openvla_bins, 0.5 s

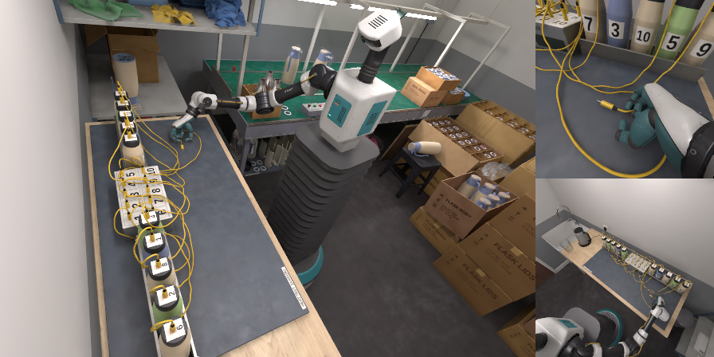R -407 -171 1300, 1 95 31, -89 15 -42, 10, tips 18 29 107, 18 65 108, 6 43 74, -10 40 66, -21 39 59. Base. Camera 870, 21 -70 -68

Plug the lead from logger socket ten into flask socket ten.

150 118 104 129 124 124 27 128 128 128 128 128 128 128 128 128 128 128 128 128 128 128 128 128 128
